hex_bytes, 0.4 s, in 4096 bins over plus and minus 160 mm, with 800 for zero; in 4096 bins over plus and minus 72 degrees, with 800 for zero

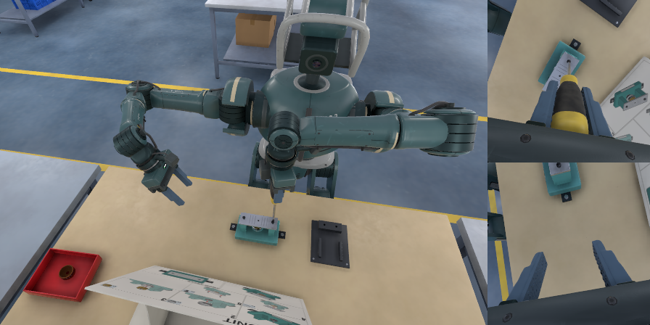R -177 646 477, 49 86 -10, -18 -1 -98, 60. L 80 576 422, 1 100 0, 13 0 -99, 29. Base. Camera 790, 0 74 67, 100 1 0

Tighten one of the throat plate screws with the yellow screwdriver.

8008008008008008007567F98067FC8028042A5FFF800800800
